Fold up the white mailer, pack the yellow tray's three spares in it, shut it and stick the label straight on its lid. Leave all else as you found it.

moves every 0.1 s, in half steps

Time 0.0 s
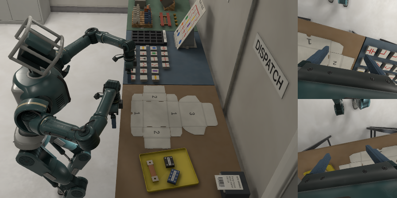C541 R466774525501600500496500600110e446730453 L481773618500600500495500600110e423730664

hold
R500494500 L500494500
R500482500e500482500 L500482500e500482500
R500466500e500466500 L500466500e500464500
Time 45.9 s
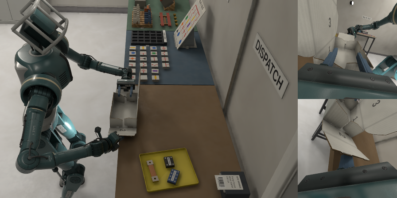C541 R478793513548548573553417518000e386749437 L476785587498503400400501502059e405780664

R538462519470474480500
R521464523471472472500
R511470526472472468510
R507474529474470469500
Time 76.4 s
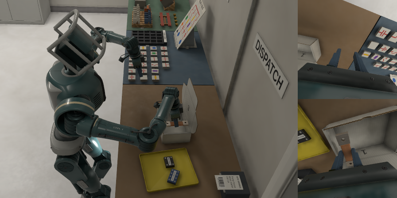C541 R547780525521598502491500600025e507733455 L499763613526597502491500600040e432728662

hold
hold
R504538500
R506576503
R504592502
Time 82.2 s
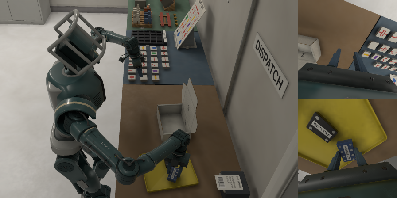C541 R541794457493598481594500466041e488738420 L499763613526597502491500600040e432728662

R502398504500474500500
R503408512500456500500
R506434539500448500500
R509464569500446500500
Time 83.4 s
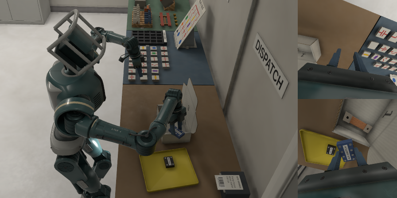C541 R546775509515598485568501573041e505730448 L499763613526597502491500600040e432728662

R508500605502446498500
R508500603502446498500
R508500605500446500500
R508502605500446500500
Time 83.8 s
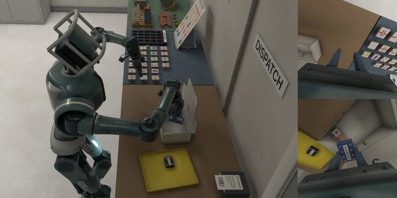C541 R548775533519598493533501594041e509728465 L499763613526597502491500600040e432728662

R508502605502446498500
R508502603502448498500
R509514591502454500500
R511528573500462500500
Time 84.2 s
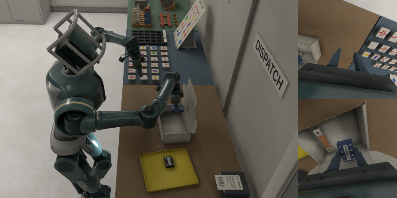C541 R551778554520598501496500600041e508728484 L499763613526597502491500600040e432728662

R508522541500478498500
hold
R502500498
hold
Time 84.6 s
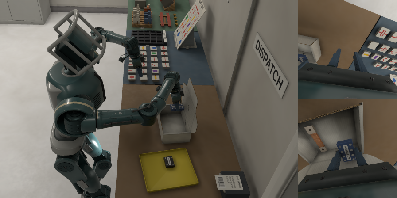C541 R552780557521598502490500599041e507729489 L499763613526597502491500600040e432728662

R500504500
R502526498500502502500
R505550494
R504562496500502500500
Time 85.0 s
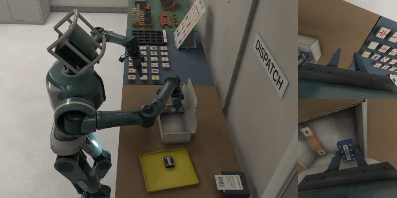C541 R552787557520598502491500600041e507731489 L499763613526597502491500600040e432728662

R502562498
R498560500
R498558500
R500544500
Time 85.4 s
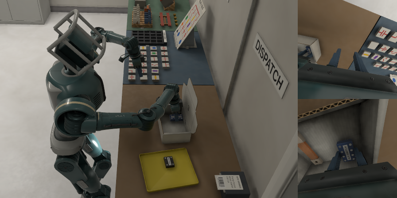C541 R552800556521598502491500600041e505738490 L499763613526597502491500600040e432728662

R500526502500500500510
R498512502
R498506500
hold
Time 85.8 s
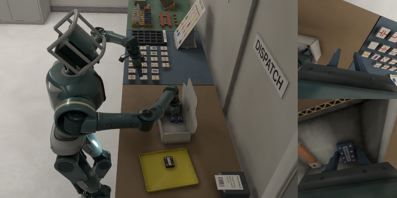C541 R552803556521598501491500600051e505740490 L499763613526597502491500600040e432728662

R500492500
R500456500
R502416500
R502398500
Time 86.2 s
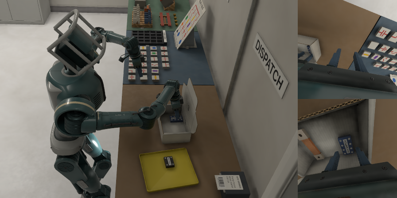C541 R552790557521598502491500600051e506735489 L499763613526597502491500600040e432728662

R499402494
R493428465500498500500
R489456433
R485480410500498500500e510504400
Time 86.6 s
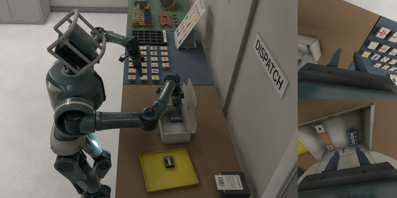C541 R550776547521598502490500600051e509727479 L499763613526597502491500600040e432728662

R481494404500498502500e502510396
R480502400500498502500
R482500400500498500500
R482500400500498500500
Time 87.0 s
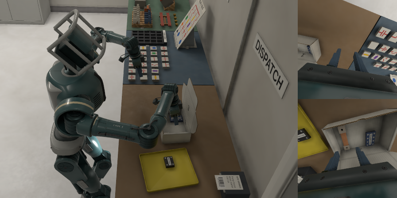C541 R546776525521598503489500599051e507728456 L499763613526597502491500600040e432728662

R482500400500498502533
R480500400498498502500
R480502400498498502500
R482506402500498502500
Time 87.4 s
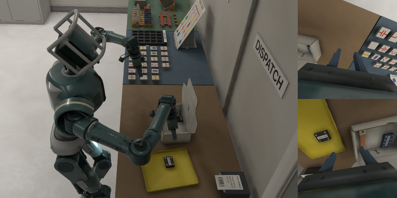C541 R541776502521598503487500599077e500728435 L499763613526597502491500600040e432728662

R481510402500498500500
R482514402500498500500
R483522408500498500500
R488550435
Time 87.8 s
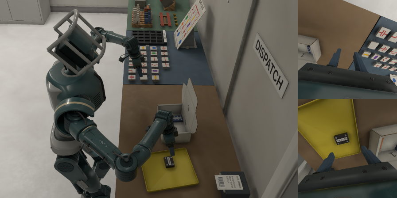C541 R537780482521598504485499599084e487730418 L499763613526597502491500600040e432728662

R494572463
R495552485
R498518496
hold
hold
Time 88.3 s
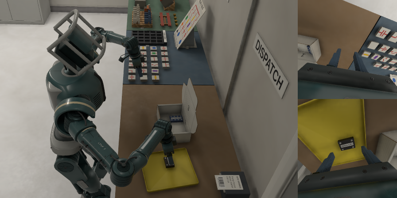C541 R536789479521598503485500599084e483733414 L499763613526597502491500600040e432728662

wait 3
R502500502
hold
R500500500
hold
hold
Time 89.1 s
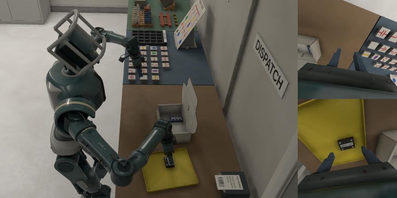C541 R536789479521598503485500599084e484733415 L499763613526597502491500600040e432728662

R500520500
R502540500
R500548500
R500546500
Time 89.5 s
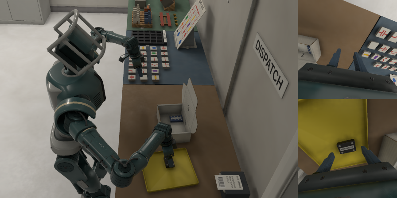C541 R537796479521598503485500599084e484736415 L499763613526597502491500600040e432728662

R500534500
R500522500
R500510500
hold
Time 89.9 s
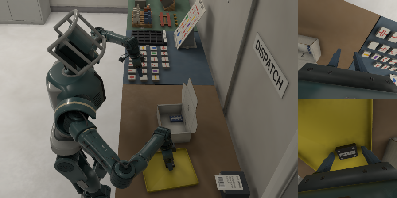C541 R537801479521598503485500599084e484738416 L499763613526597502491500600040e432728662

hold
R500500500500500500493
hold
R500500500500500500493
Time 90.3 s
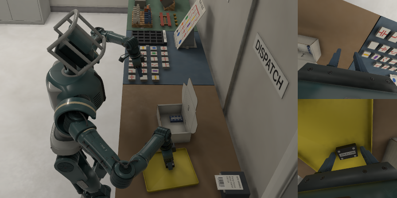C541 R537801479521598503485500599077e484738416 L499763613526597502491500600040e432728662

R500500500500498500493
R500500500500498500493
R500500500500500500493
R500500500500500500493
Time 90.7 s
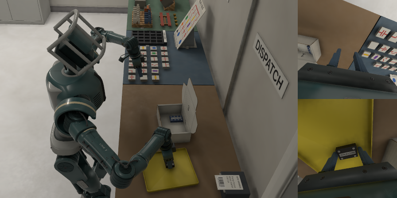C541 R537802479521598504485500599060e484738416 L499763613526597502491500600040e432728662

R500500500500500500493
R500500500500500500493
hold
R500476500
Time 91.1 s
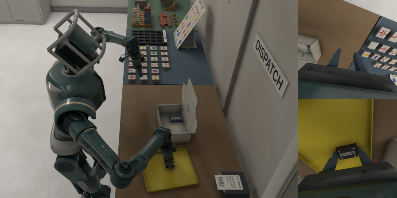C541 R537801479521598503485500599059e484738416 L499763613526597502491500600040e432728662

R500436500
R500406502
R500400504500502500500
R502416524500504502500
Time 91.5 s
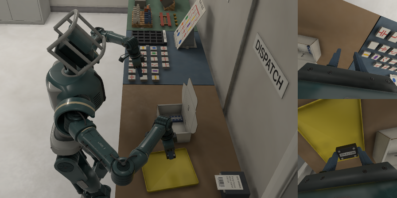C541 R537782480521598503486500599059e484732415 L499763613526597502491500600040e432728662

R502442559
R502468585498502500500e554482560
R503486597e555492570
R500496600500502500500e553500578
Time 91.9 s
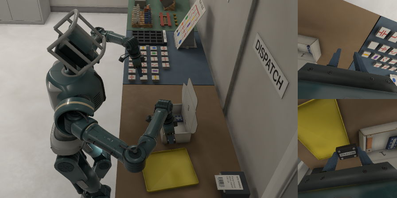C541 R537775499520598502487500599059e495728427 L499763613526597502491500600040e432728662

R500500599502504500500
R502500599
R502500601500502500500
R500502600500502500500
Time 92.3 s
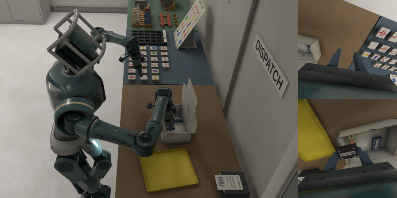C541 R538775521520598502490500599059e505729446 L499763613526597502491500600040e432728662

R500502599500502498500
R503510591502502498500
R508524579502502500500
R509526555
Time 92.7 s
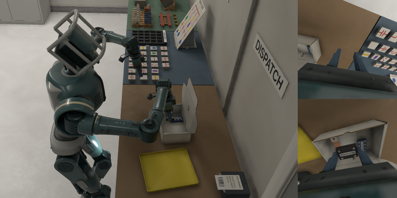C541 R539779540520598502491500600059e509730465 L499763613526597502491500600040e432728662

R504512524
hold
hold
hold
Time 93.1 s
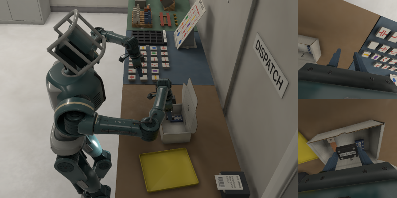C541 R539780541520598502491500600059e509730468 L499763613526597502491500600040e432728662

R502540500500498500500
R504578500500496500500
R502590500
R500584500
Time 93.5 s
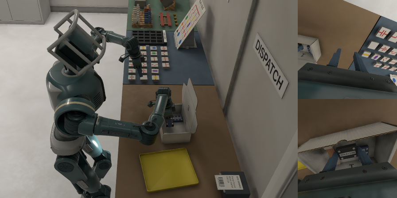C541 R540796541520598502489500599059e508737468 L499763613526597502491500600040e432728662

R500560500
R500532500500500500510
R500512500
hold
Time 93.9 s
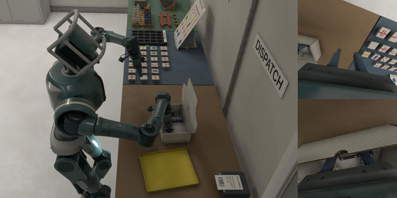C541 R540802541520598502489500599069e507741469 L499763613526597502491500600040e432728662

hold
R498492500 L506500497500502500540
R500458500 L541500476501510494540
R502422496500498498500 L577502453499516490540
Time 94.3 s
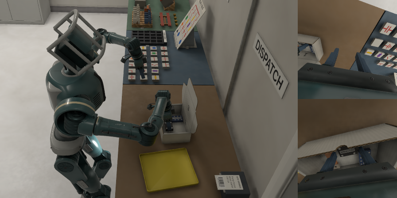C541 R540796541521598503489500599069e507739468 L505764609528596501496500600057e436730661

R510410483500496496500 L594502443499520488540
R517416468501492494531 L594502441501522488538
R525432450503484490500 L594500441501522486500
R535446433505476486500 L594500441499520486500
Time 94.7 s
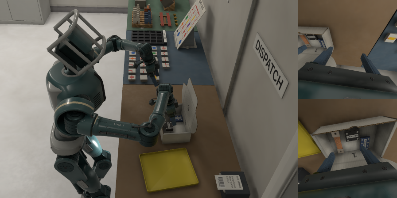C541 R544779533527596506480499598086e508730460 L526764596536593495512500599093e457737653

R539456425505474486500 L594500441499522488500
R540458424504476484500 L594502443499522488500
R537458425504476484500 L596502447499520486500
R537458425504476484500 L597500451499518486500
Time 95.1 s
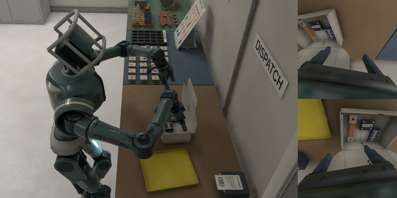C541 R552769516536592515461500592100e503726441 L546764584543590489528499596100e472740642

R547460430506476484500 L602500464
R558464443505478486500 L598500480
R574478479503486492500 L561500492
R579492510500496496500 L520500500500500498500
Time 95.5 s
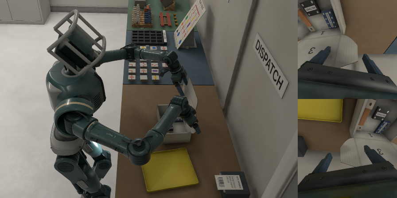C541 R567763507540588523449500586100e499725433 L562764579544589487530498595100e482738631

R549500517
R515500508
hold
L500500500
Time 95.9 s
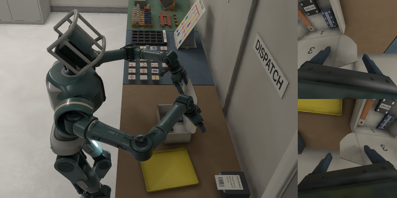C541 R571763508541588523450501586100e501725438 L562764579545588487530498595100e482738631

hold
R500502502
R500502502 L500500502
R500502502
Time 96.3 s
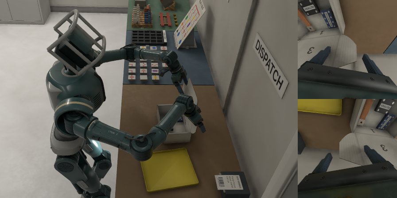C541 R571763508541588523450501586100e502725438 L562764580545588487530498595100e482739631

R500502502 L500500502
hold
hold
hold
R492500519500500500490 L508500485500504500490
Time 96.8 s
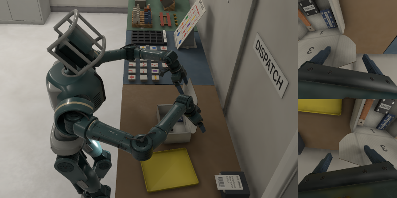C541 R570763509541588523450501586100e502725438 L563764580545588487530498595100e482739631

R487500535500498500475 L513502471500508500475
R487502527498496500500 L506502477500510500500
R489502511498494500470 L495502489500508500469
R483502504500492498500 L486502497500506498500
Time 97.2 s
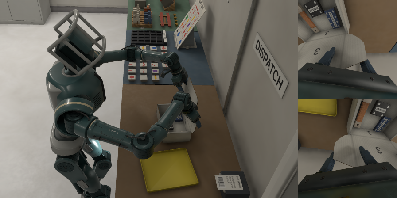C541 R568763513541588523447502585068e503725440 L563765575544588484537498593069e484739629

R480502502502494496472 L482502498500506496472
R478500500500496496500 L480502500500504496500
R478500498500498496475 L478502502500500496474
R478498498500500496500 L480502500500498496500
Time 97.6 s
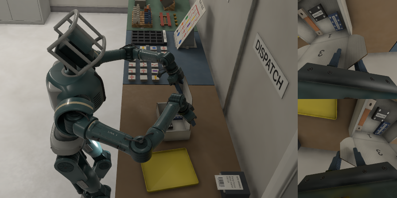C541 R563764513543587524445504584032e501725436 L558765576546587484539496592034e481740633

R478498500500500496478 L482500496500498496477
R481498504502504498500 L483500492500496496500
R483498504502508498490 L483502490498492498485
R488498503500514498492 L487502491498486500500
